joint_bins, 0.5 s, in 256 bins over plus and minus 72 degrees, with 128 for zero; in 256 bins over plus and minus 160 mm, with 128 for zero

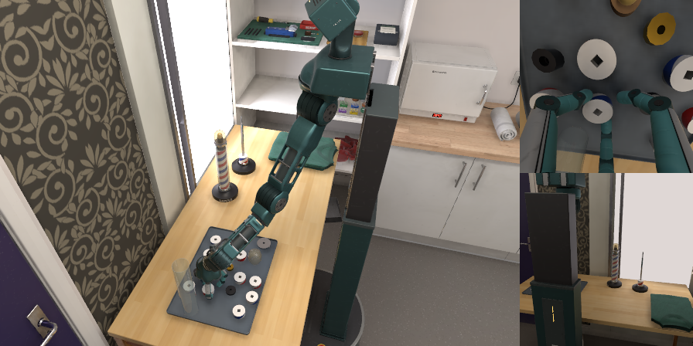R joints -58 28 38 -44 -62 -86, 372 332 20, 0 0 -100, -96 28 0, 45, tips 0 -32 152, 23 13 150, -29 17 152. Torso joints 789. Base. Camera -56 1059 1271, 23 -73 -64, -96 -29 -1

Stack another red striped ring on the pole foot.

130 121 150 133 117 116 68 128 120 131 137 133 132 119 133 132 128 128 128 128
